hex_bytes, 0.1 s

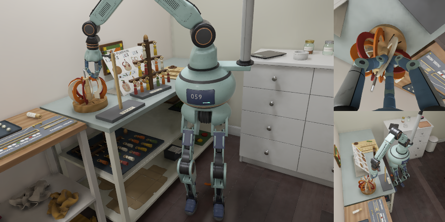R -415 332 1306, -14 98 11, -46 3 -89, 1, tips 0 -11 146, 5 4 146, -7 4 146. Base. Camera 1283, -3 40 92, 100 7 0

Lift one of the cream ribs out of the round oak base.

7FB7FA7E8800800800F2080080080080D7F17F3800800800800800800
